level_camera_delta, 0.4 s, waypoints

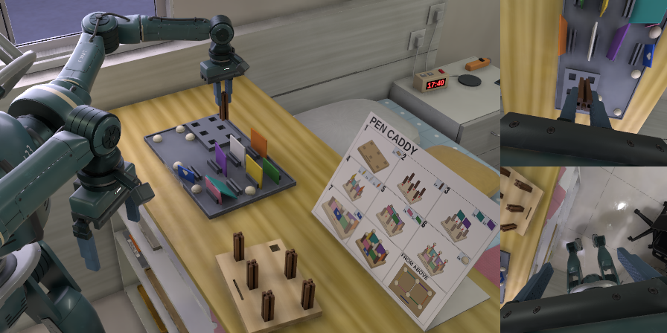R -217 649 663, 0 100 0, -37 0 -93, 110. L -70 809 1379, 0 100 1, -87 1 -49, 20. Base. Camera 980, 0 60 80, 100 -1 0

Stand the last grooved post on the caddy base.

R500500500 L544503361499507500480 B500500500
